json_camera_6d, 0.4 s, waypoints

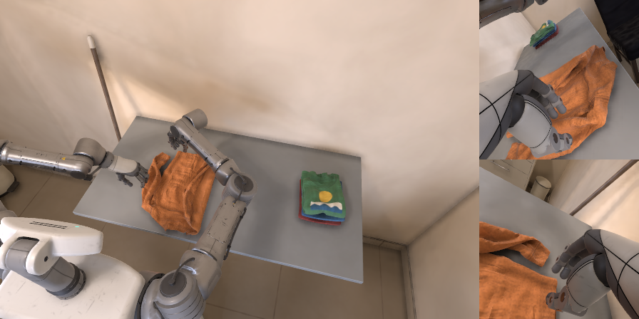R -268 -52 1319, 2 64 77, -85 -39 35, 31, tips 15 27 134, 25 74 135, 6 74 135, -11 75 131. L -420 99 1188, 6 61 79, -100 7 2, 32, tips 15 -27 134, 25 -75 136, 6 -76 135, -11 -76 131. Base. Camera 1104, 1 -62 -79
{"right": {"position": [-0.268, -0.052, 1.319], "rotation": [-0.523, 0.660, -0.539, -0.852, -0.391, 0.348], "gripper": 0.031, "thumb": [0.015, 0.027, 0.134], "index": [0.025, 0.074, 0.135], "middle": [0.006, 0.074, 0.135], "ring": [-0.011, 0.075, 0.131]}, "left": {"position": [-0.420, 0.099, 1.188], "rotation": [0.043, 0.790, -0.612, -0.997, 0.069, 0.018], "gripper": 0.032, "thumb": [0.015, -0.027, 0.134], "index": [0.025, -0.075, 0.136], "middle": [0.006, -0.076, 0.135], "ring": [-0.011, -0.076, 0.131]}, "base": [0.000, 0.000, 0.000]}

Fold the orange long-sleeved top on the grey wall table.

{"right": {"position": [-0.284, -0.067, 1.346], "rotation": [-0.519, 0.668, -0.533, -0.854, -0.384, 0.351], "gripper": 0.031, "thumb": [0.015, 0.027, 0.134], "index": [0.025, 0.074, 0.135], "middle": [0.006, 0.074, 0.135], "ring": [-0.011, 0.075, 0.131]}, "left": {"position": [-0.410, 0.125, 1.180], "rotation": [0.017, 0.790, -0.613, -0.997, 0.059, 0.049], "gripper": 0.032, "thumb": [0.015, -0.027, 0.134], "index": [0.025, -0.075, 0.135], "middle": [0.006, -0.075, 0.135], "ring": [-0.011, -0.076, 0.131]}, "base": [0.000, 0.000, 0.000]}
